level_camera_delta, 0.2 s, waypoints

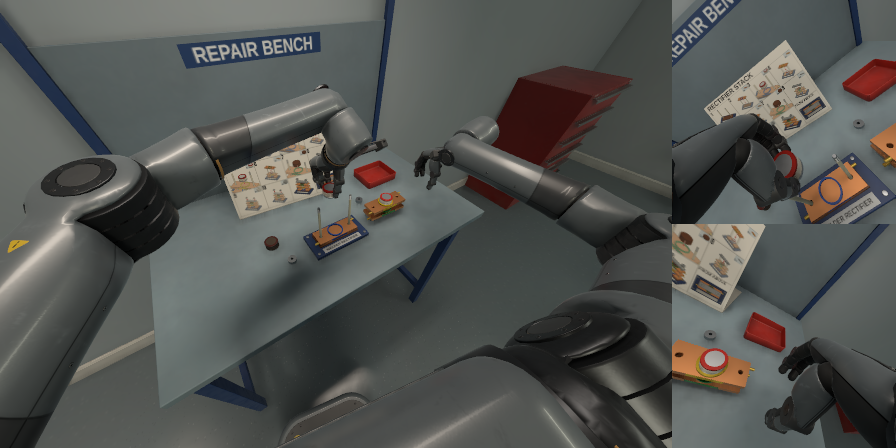R 292 439 613, -1 100 0, -19 -1 98, 54, tips 17 12 123, 27 81 125, 6 82 125, -13 40 67. L -16 388 498, 1 100 1, 52 0 -85, 35, tips 17 -20 123, 26 -72 124, 6 -73 124, -14 -43 56. Base. Head -20 47. Camera 593, 0 73 68, 100 0 0

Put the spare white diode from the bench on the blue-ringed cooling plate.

R499499500500500500501t500500500i500501500r500500499 L517515502501499500485t504469491i499516496m500514496r500500500 B500500500 E501500
